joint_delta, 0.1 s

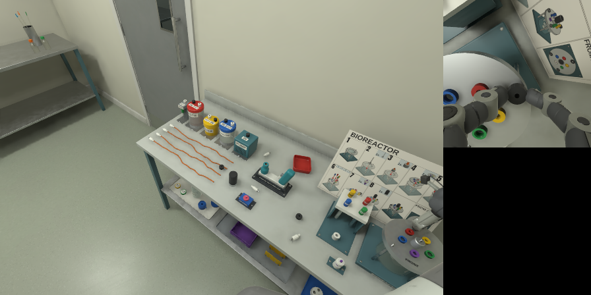R joints 50 39 15 91 -28 59 8, 524 -382 173, 1 0 -100, 57 -82 1, 20, tips 0 -23 175, 30 126 155, 0 20 177, -30 126 156. Torso joints 787. Base. Camera 17 179 878, 67 20 -71, 28 -96 0

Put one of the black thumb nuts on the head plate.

R457493442502546493734485t500508498i500500500m500489496r500500500
